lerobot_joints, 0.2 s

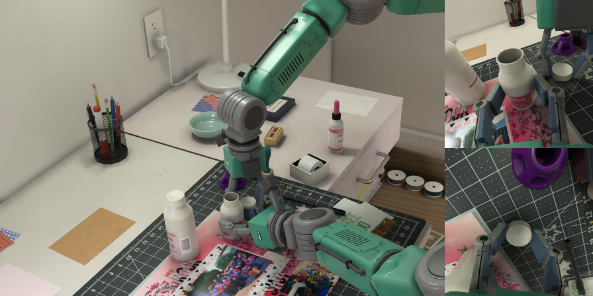R joints 93 5 48 55 -60 -59 -72, 634 -125 15, 0 0 -100, -92 -38 0, 36. L joints 66 18 81 77 -19 19 96, 657 -36 41, 68 -65 -34, -69 -72 0, 43. Torso joints 295. Camera 590 982 851, 7 -84 -53, -100 -3 -7
{"right_j1.pos": 93.3, "right_j2.pos": 4.9, "right_j3.pos": 48.1, "right_j4.pos": 55.0, "right_j5.pos": -60.3, "right_j6.pos": -59.3, "right_j7.pos": -71.9, "right_grip.pos": 31, "left_j1.pos": 66.3, "left_j2.pos": 18.1, "left_j3.pos": 80.6, "left_j4.pos": 77.0, "left_j5.pos": -18.7, "left_j6.pos": 19.1, "left_j7.pos": 96.2, "left_grip.pos": 37, "t1.pos": 294.5}

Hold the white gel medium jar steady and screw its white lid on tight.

{"right_j1.pos": 95.3, "right_j2.pos": 5.8, "right_j3.pos": 48.7, "right_j4.pos": 57.2, "right_j5.pos": -60.8, "right_j6.pos": -59.8, "right_j7.pos": -72.3, "right_grip.pos": 23, "left_j1.pos": 66.6, "left_j2.pos": 18.2, "left_j3.pos": 80.4, "left_j4.pos": 77.1, "left_j5.pos": -18.4, "left_j6.pos": 19.2, "left_j7.pos": 96.2, "left_grip.pos": 29, "t1.pos": 293.9}
